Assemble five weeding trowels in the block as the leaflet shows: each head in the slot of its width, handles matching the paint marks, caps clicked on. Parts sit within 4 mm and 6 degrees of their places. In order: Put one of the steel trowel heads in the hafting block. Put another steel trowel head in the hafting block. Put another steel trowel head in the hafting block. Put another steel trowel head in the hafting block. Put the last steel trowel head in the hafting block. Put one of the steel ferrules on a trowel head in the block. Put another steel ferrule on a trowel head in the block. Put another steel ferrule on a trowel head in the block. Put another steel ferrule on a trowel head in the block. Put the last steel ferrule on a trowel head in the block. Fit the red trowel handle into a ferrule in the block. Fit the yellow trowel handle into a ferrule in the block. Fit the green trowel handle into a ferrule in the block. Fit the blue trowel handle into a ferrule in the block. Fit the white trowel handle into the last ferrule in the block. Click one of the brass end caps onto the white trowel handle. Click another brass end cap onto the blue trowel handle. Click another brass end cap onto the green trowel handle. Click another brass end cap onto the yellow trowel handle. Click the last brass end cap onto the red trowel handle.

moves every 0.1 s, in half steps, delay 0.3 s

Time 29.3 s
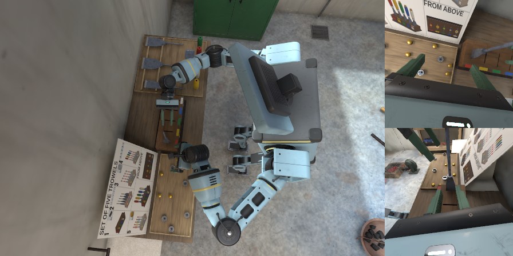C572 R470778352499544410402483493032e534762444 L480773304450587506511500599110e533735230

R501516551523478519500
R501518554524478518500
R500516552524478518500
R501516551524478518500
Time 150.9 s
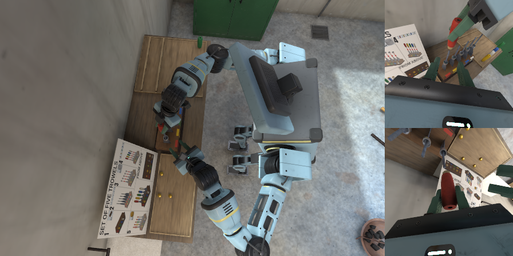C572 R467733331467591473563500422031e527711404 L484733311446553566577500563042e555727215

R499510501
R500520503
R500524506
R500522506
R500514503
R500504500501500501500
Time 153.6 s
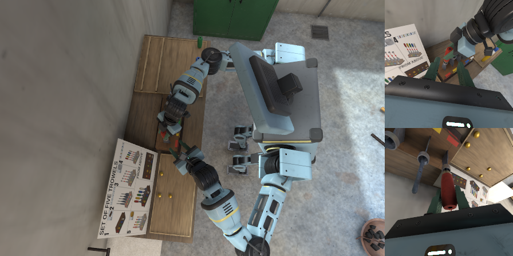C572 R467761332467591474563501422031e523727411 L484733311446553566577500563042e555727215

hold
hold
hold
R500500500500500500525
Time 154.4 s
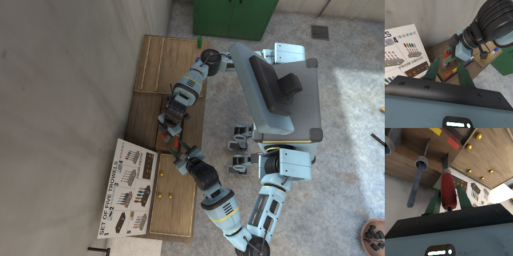C572 R467766331467591474563501422052e523730411 L484733311446553566577500563042e555727215

hold
R506470506500500500504
R514438511
R527420518e503454520
R543422525e505456532
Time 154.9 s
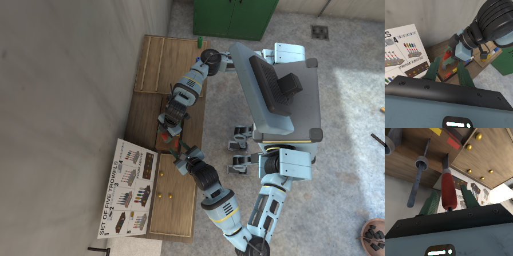C572 R467766332467591474563501422056e523730411 L484733311446553566577500563042e555727215

R569446536e507470556
R588478544
R594498552
R594506558
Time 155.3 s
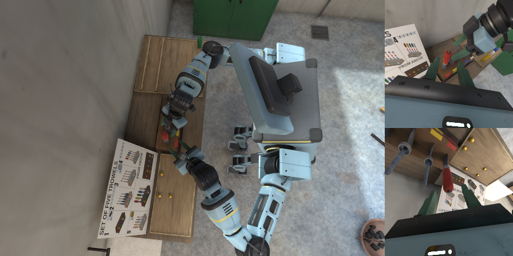C572 R475749336466590474563501422060e524722416 L484733311446553566577500563042e555727215

R583514569
R569524581e524518590
R550534590e533520596
R531542597
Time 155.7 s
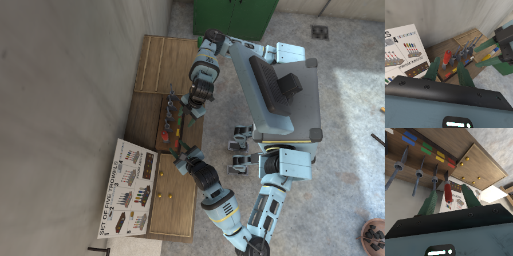C572 R497749350466590474563501422060e527722437 L484733311446553566577500563042e555727215

R519546599
R512548600
R509546600
R510546599
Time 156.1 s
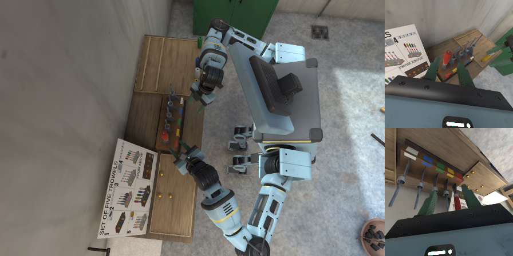C572 R505756368466590473563501422060e533726453 L484733311446553566577500563042e555727215

R510548599
R510548599499500499500e589522575
R509546600
R510546599
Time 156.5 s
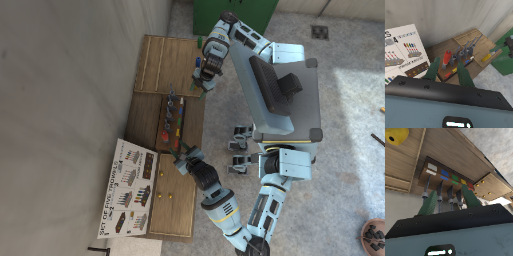C572 R507767393467590473563501423060e551737477 L484733311446553566577500563042e555727215

R509546597
R507546590
R505542561
R503538528
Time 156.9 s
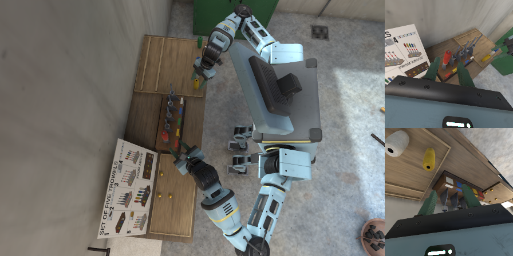C572 R509777412467590473563500423060e567739488 L484733311446553566577500563042e555727215

R502528510
R500516503
R500508503
hold
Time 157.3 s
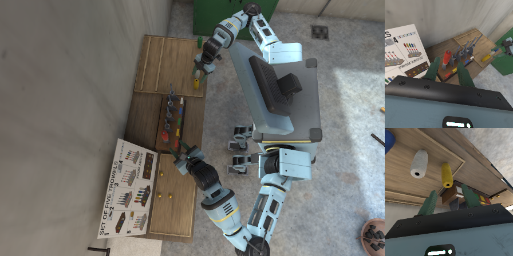C572 R510785423467590473563500423060e581741493 L484733311446553566577500563042e555727215

hold
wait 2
R493520493
R487540487
R488550489e484512493
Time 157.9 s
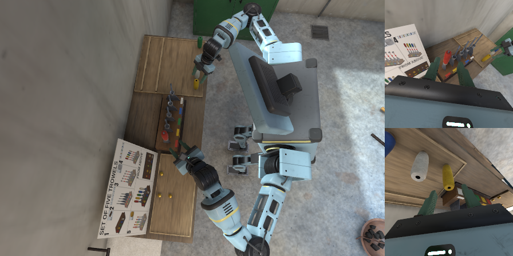C572 R510787424467590473563500422060e582742494 L484733311446553566577500563042e555727215

R490550493
R493544496
R499534499
R500518500
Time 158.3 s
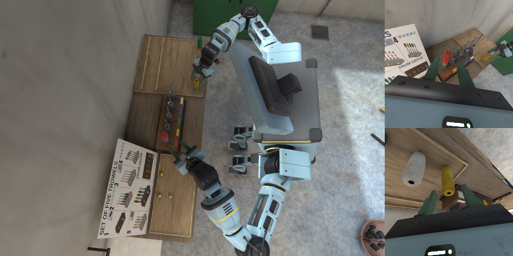C572 R508794422467591473563500423060e579744492 L484733311446553566577500563042e555727215

R500506500
hold
hold
hold
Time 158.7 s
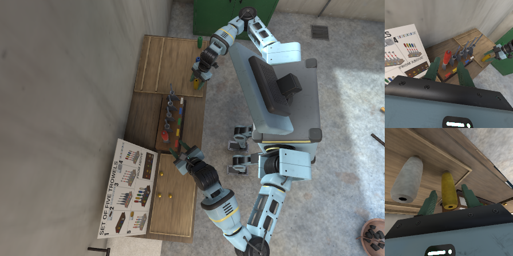C572 R507801421467591473563500423060e578747492 L484733311446553566577500563042e555727215

R500500500500500500460
R500500500500500500460
R500500500500500500460
R500500500500500500460
R500500500500500500469
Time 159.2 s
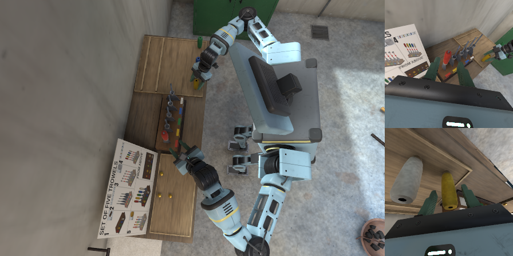C572 R507802421467591473563500423052e578747492 L484733311446553566577500563042e555727215

hold
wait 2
R500470500 L502500521
R499440499 L505500541
R491420486 L508500552
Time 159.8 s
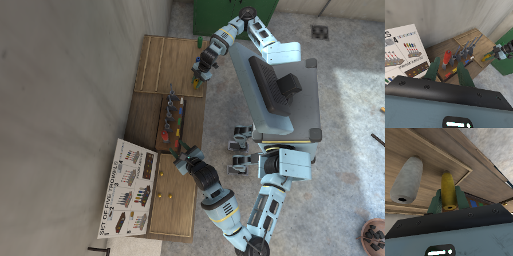C572 R507802421467590473563500423031e578747492 L484733311446553566577500563042e555727215

R485414469 L507500551
R475418451 L504500542
R466426437e422476460 L503500534
R462428430 L503500523
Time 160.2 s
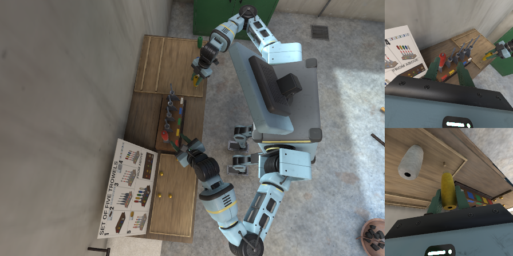C572 R506788419467590473563500422031e576744492 L485733320446553566577500563042e549726218

R462428430 L500500511
R465432430 L500502506
R463432429
R465434427
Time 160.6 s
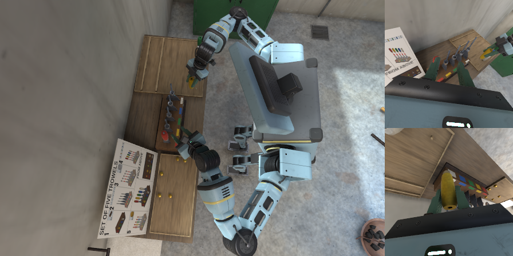C572 R499771405467591473563500423031e561739484 L485733327446553566577500563042e544724222

R462434424e436456428 L500500500
R460438423e444454426
R460442423 L500498500
R459444422
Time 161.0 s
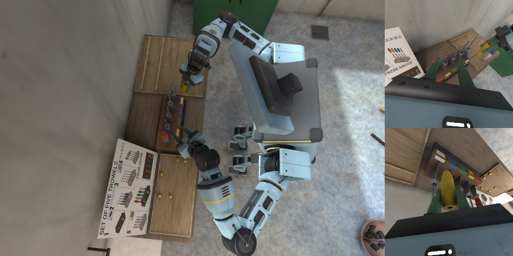C572 R491756390467591473563500423031e545733471 L485733327446553566577500563042e543724222

R459448419
R458450417
R458452417
R460458423
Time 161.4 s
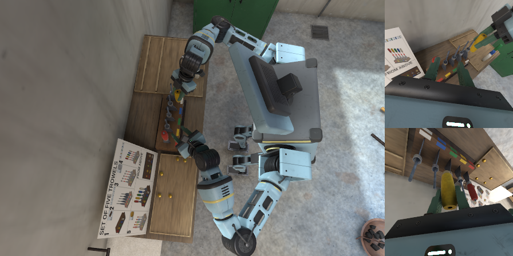C572 R481742370468591473563499423031e531721448 L485733327446553566577500563042e543724222

R463466431e489466420
R468482447
R475500465
R483508481
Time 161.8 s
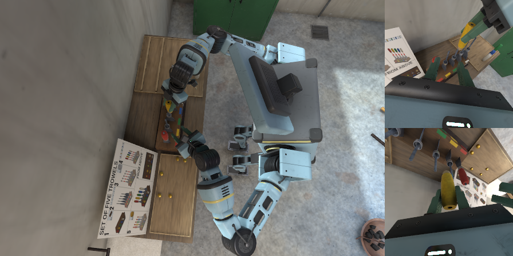C572 R473734355468591473563499423031e527716433 L485733327446553566577500563042e543724222

R490504490
R496502496
hold
R499500499
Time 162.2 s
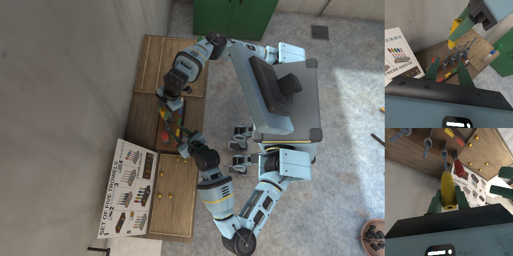C572 R468733348467591473563500423031e526713422 L485733327446553566577500563042e543724222

hold
hold
hold
hold
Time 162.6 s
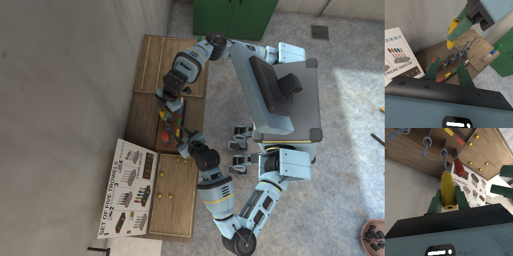C572 R468734347467590473563500423031e526713421 L485733327446553566577500563042e543724222

R503516500
R504530501501500501500
R503524503
hold
R500500500
hold
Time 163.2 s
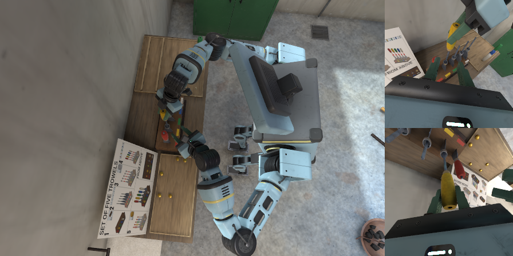C572 R468737347467590473563500423031e525715422 L485733327446553566577500563042e543724222

R500502500
R500506500
R500512500
R500514500
R500512500
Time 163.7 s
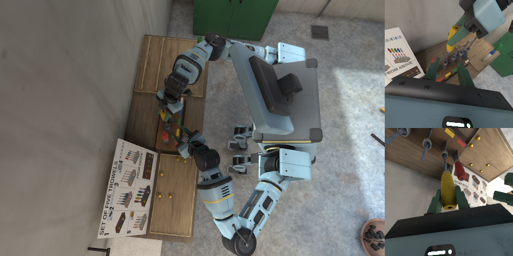C572 R469738347466590473563501423031e525716423 L485733327446553566577500563042e543724222

R500506500
R500502500
hold
hold
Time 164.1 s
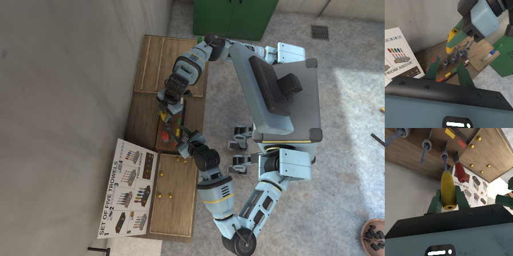C572 R468741347466590473563501423031e525717423 L485733327446553566577500563042e543724222

R500524500
R500550500
R500566500
R500566500e497530514
R500560500
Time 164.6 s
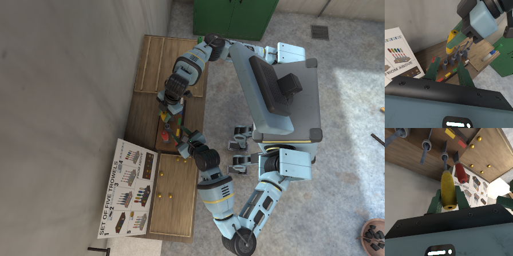C572 R468743347466590473563501422031e525718424 L485733327446553566577500563042e543724222

R500548500
R501536499
R500528500
R500524500
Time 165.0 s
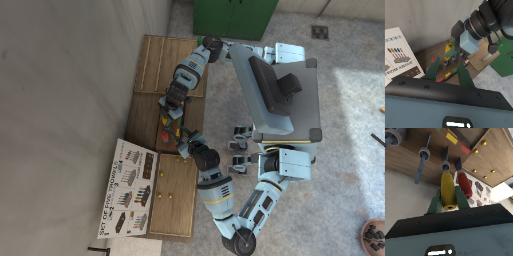C572 R468757347466590474563501422031e524726426 L485733327446553566577500563042e543724222

R500524500
R500516500
hold
hold
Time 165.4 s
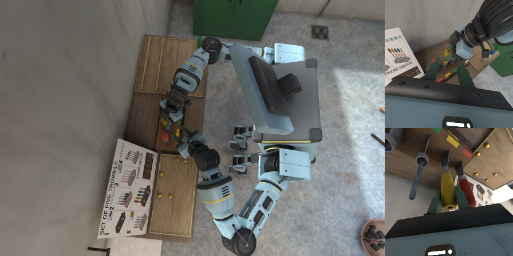C572 R468764347466590473563501423031e524730427 L485733327446553566577500563042e543724222

R501500501500500500525
hold
R500500500
hold
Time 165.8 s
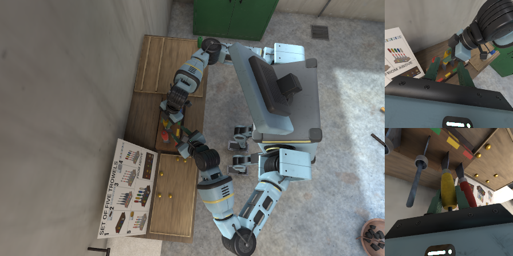C572 R468766347466590473563501423031e524731427 L485733327446553566577500563042e543724222

hold
hold
R504470504500500500504
R512438511
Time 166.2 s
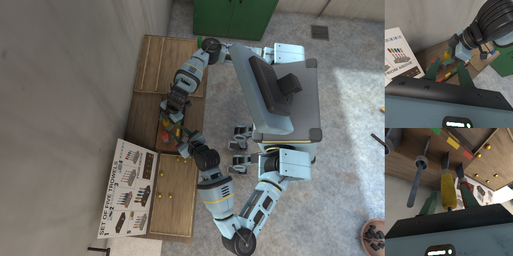C572 R468766347467590473563501423056e524731428 L485733327446553566577500563042e543724222

R523416519e509452520
R534412528
R553424543
R569448555
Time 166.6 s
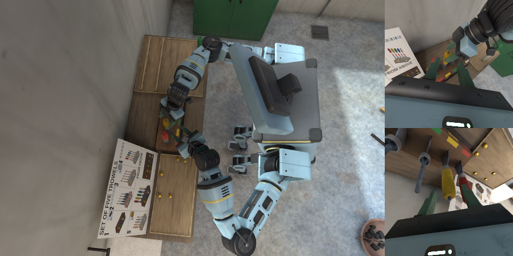C572 R470757349467590473563501423060e524728428 L485733327446553566577500563042e543724222

R577454564
R578458567
R575466572e537482574
R572474578
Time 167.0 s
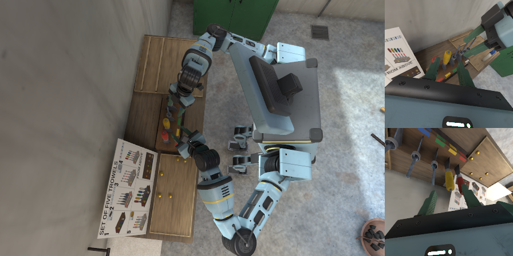C572 R483742359466590473563501423060e528720438 L485733327446553566577500563042e543724222

R564486587
R553500595
R539516601
R529526603
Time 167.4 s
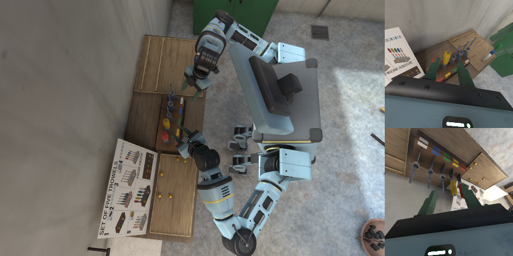C572 R499735375466590473563501423060e536717455 L485733327446553566577500563042e543724222

R519536602e576536579
R510542602e580532569
R507544602
R510544602
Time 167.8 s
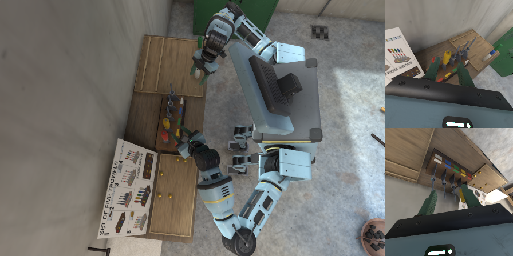C572 R507738397466590473563501423060e549722474 L485733327446553566577500563042e543724222

R510544602
R509544600
R507544599
R509542600500500497500
